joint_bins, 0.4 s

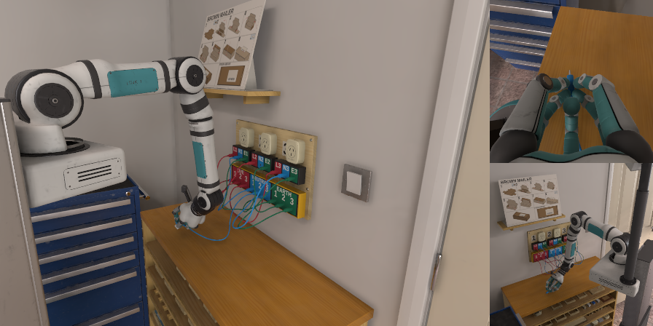R joints 10 75 98 -92 -49 154, 546 112 45, 18 74 -65, 45 -65 -61, 17, tips 0 -18 147, 17 -5 147, 4 9 144, 12 -17 93, -10 0 144. Torso joints 942. Camera -250 -697 593, 81 53 -26, 55 -84 2

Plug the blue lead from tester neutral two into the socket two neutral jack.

126 111 152 137 128 118 21 128 128 128 128 128 128 128 128 128 128 128 128 128 128 128 128
